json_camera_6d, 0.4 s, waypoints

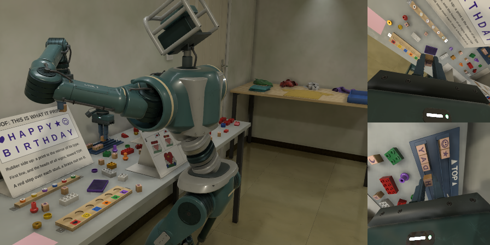R -414 73 1808, -3 96 26, -88 -15 45, 19. L -442 -62 1270, -2 96 27, 0 -27 96, 19. Base. Camera 633, 2 -96 -27
{"right": {"position": [-0.414, 0.073, 1.808], "rotation": [-0.476, 0.219, -0.852, -0.879, -0.149, 0.453], "gripper": 0.019}, "left": {"position": [-0.442, -0.062, 1.270], "rotation": [-1.000, -0.015, -0.003, 0.001, -0.267, 0.964], "gripper": 0.019}, "base": [0.000, 0.000, 0.000]}

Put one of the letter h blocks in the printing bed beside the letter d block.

{"right": {"position": [-0.414, 0.078, 1.810], "rotation": [-0.476, 0.219, -0.852, -0.879, -0.148, 0.453], "gripper": 0.010}, "left": {"position": [-0.442, -0.062, 1.270], "rotation": [-1.000, -0.015, -0.003, 0.001, -0.267, 0.964], "gripper": 0.010}, "base": [0.000, 0.000, 0.000]}
